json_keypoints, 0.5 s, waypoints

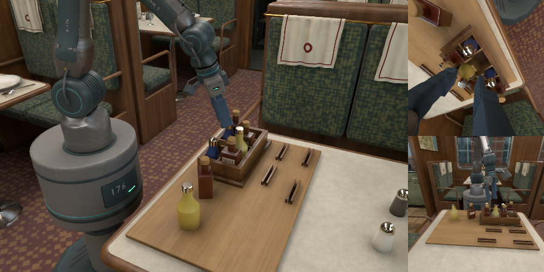R 413 216 175, 18 23 -96, -75 66 2, 39. Base. Camera 901 -526 619, -52 69 -50, 80 60 -1
{"arm": {"points": [392.0, 188.5, 289.6, 435.2, 196.6, 174.1, 391.0, 235.6, 175.4]}, "base": [0.0, 0.0, 0.000]}

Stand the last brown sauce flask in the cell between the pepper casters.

{"arm": {"points": [426.1, 56.4, 270.9, 469.6, 49.7, 155.5, 437.6, 99.2, 155.5]}, "base": [-0.1, 0.3, 0.000]}
